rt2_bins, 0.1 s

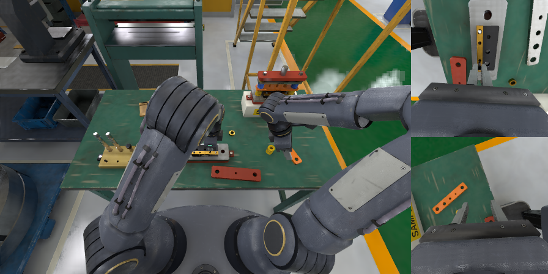R 361 -310 204, -13 -49 -86, -97 26 0, 52. L 431 -24 107, 0 0 -100, 100 -9 0, 8. Base. Head 0 56. Camera 44 -1 764, 56 0 -83, 0 -100 0

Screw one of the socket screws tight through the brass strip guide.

0 128 128 128 128 128 128 135 128 128 126 128 128 128 255 128 128 128 128 128
